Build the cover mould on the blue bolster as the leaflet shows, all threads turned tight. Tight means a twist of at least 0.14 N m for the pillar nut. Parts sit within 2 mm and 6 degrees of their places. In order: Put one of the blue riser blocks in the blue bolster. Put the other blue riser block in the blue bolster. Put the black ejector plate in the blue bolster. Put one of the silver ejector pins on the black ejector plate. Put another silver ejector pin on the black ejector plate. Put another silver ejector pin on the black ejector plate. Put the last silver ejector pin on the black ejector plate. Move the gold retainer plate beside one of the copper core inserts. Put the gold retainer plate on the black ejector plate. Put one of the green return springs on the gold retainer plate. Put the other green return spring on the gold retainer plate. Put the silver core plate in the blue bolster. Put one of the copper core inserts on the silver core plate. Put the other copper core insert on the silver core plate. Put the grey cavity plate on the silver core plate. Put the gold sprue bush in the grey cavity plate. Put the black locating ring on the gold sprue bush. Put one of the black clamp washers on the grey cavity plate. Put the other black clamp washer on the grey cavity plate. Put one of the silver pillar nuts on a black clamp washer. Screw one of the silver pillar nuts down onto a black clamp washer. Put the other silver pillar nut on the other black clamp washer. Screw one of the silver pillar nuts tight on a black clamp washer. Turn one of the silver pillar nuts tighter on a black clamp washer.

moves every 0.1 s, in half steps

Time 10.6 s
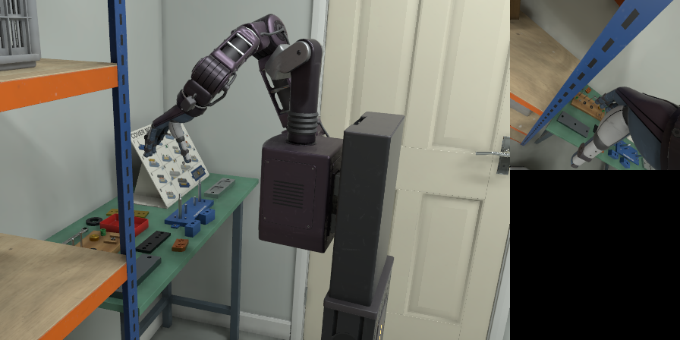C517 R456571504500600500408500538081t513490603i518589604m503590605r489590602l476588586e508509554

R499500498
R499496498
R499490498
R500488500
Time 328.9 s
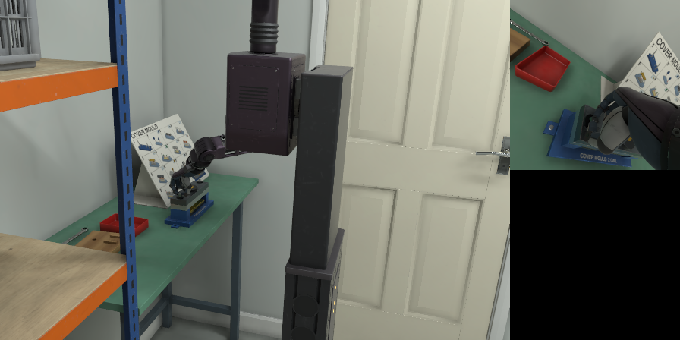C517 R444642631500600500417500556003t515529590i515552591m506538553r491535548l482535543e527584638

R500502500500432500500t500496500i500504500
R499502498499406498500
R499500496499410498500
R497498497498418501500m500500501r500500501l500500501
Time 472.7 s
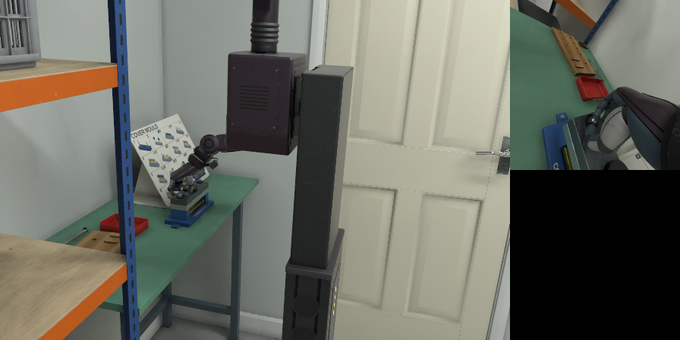C517 R443642632494600497407493464006t514525591i515551592m506536562r492534555l482532550e531585636

Rt501507496i501494496m500501499r500500499l500501499
Rt502517491i503485490m500500498r500500497l500501498
Rt503524485i505479483m500500497
Rt504525483i505478482m500500497l500500498
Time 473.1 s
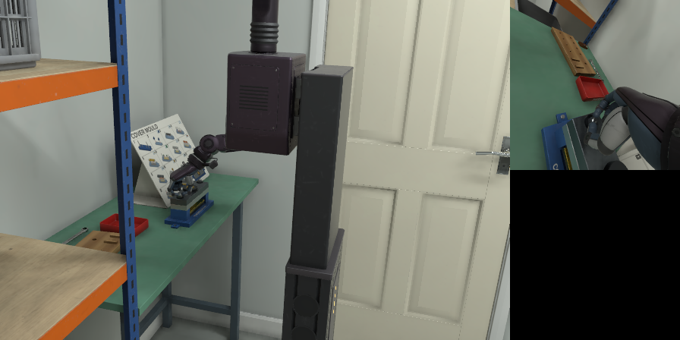C517 R443642632494600497407493464003t515528589i516549591m506536560r492534553l482533548e530585636

Rt504525483i505477481m500500497r500500498l501500498
R499506498t504525482i505476480m500500497r500500498
R499512496500502500500r500500498l500500498
R499512496500516500500m500500497r500500498
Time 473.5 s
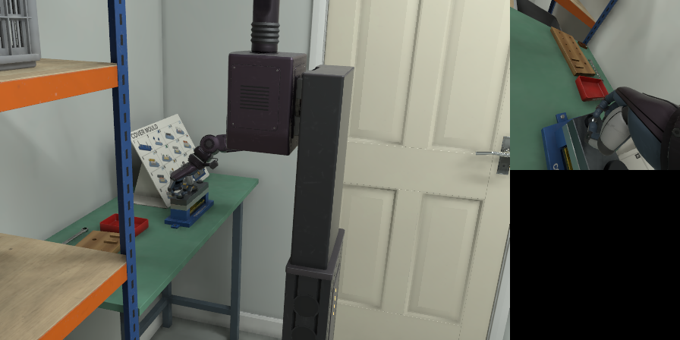C517 R443642632493600497406493466002t515529590i516550591m506536556r492534551l482533545e530585636

R499512498499532498500
R499512498499538498500m500500498r500500498l500501498
R499512498499540498500
R499512498499540498500
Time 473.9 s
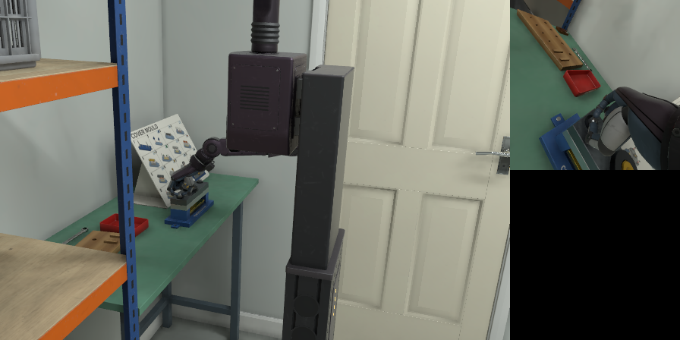C517 R443642632493600499400493493002t514529590i516550591m506536554r492534549l482534543e534590630

R499512498500538500500m500501499r500501499l500501499
R499512498500524500500
hold
hold
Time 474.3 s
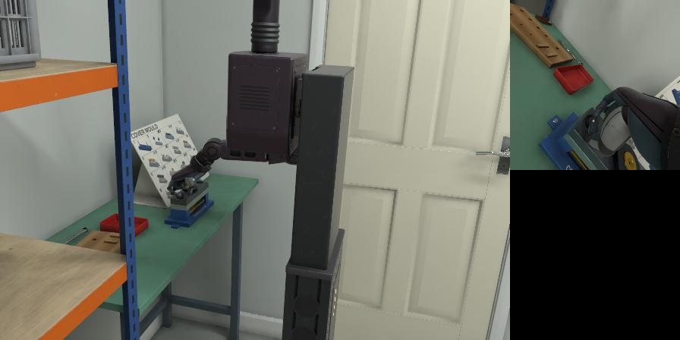C517 R443642632492600500401492507002t514529589i516550591m506537553r492535548l482535543e535595624

R499512498499518498500r499501499
R499512498499534498500
R499512498499540498500
R499512498499540498500
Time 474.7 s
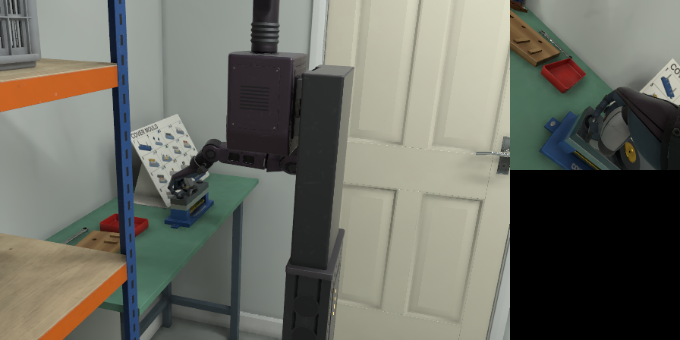C517 R443642632493600502404492526002t513529590i516550591m506537553r491535547l482535543e535600615

R499512498499540498500
R499512498499538498500
R499512498499526498500
hold
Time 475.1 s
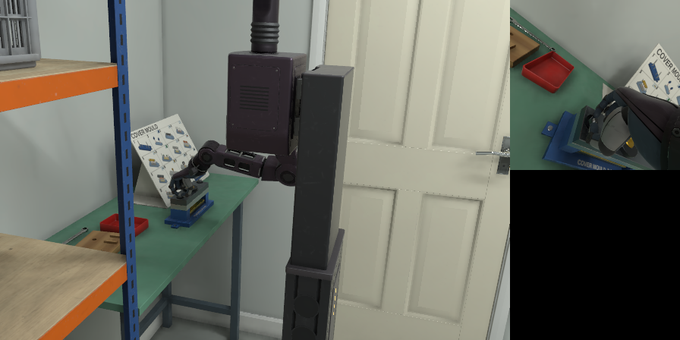C517 R444642631494600503413493549003t513529590i516550591m506537553r491535547l482535543e532606605

hold
Rt505520487i503480486r500501500
Rt502507496i501492496r500501500
Rt500499500i500501500r500499500
Rt500497500i500503500r500499500
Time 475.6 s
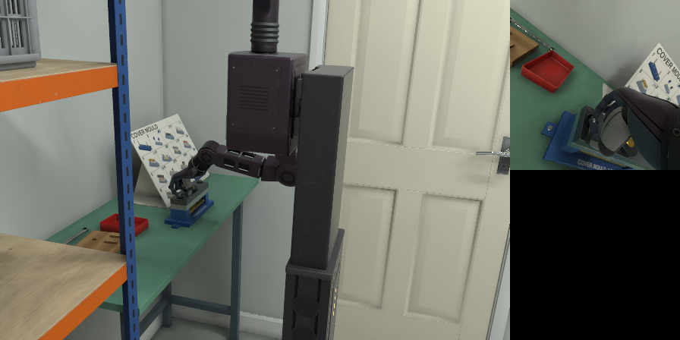C517 R444642632494600503413493549003t513528589i516550591m506537553r491536547l482535543e532606604

Rt500496500i500504500
Rt500496501i499504501
R497504497499500498500
R498496499496500493500i499503502
